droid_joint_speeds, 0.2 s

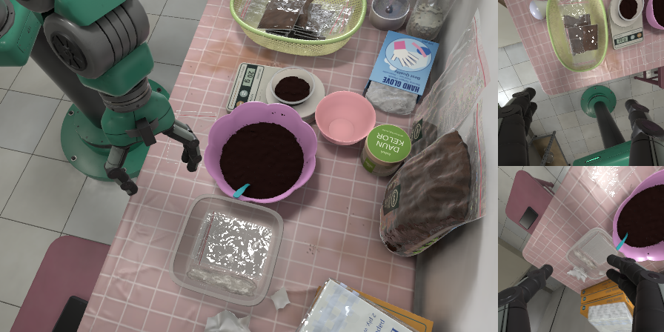R joints 34 12 -4 20 -8 19 -59, 574 -603 233, 3 -28 -96, 83 55 -13, 79, tips 0 -51 146, 12 46 146, -12 46 146. L joints -21 12 -1 12 1 32 82, 630 -21 364, 0 0 -100, -49 -87 0, 126, tips 0 75 145, 12 -74 147, -12 -74 147. Camera 767 -815 747, -10 40 -91, 99 6 -8

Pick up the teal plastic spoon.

[0.08, 0.00, -0.32, 0.07, 0.15, -0.12, 0.93, 0.43, 0.000, -0.013, 0.000, 0.000, -0.013, 0.004, 0.000, -0.013, 0.004, 0.00, 0.00, 0.00, 0.00, 0.00, 0.00, 0.00, 0.00, 0.000, 0.000, 0.000, 0.000, 0.000, 0.000, 0.000, 0.000, 0.000]
